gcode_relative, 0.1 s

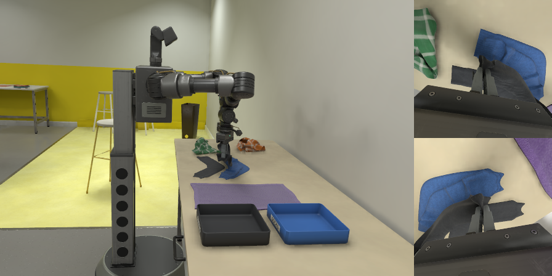R 405 -180 922, 0 0 -100, -59 -80 0, 5. L 452 63 922, 0 0 -100, 33 -94 0, 5. Base. Camera 57 -1819 1385, 15 96 -22, 99 -14 5

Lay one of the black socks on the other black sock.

T1 G91 G1 X-11.7 Y0.3 Z-5.6 A0.0 B0.0 C0.0 S6.6
T2 G91 G1 X-11.7 Y-0.1 Z-6.3 A0.0 B0.0 C0.0 S6.1
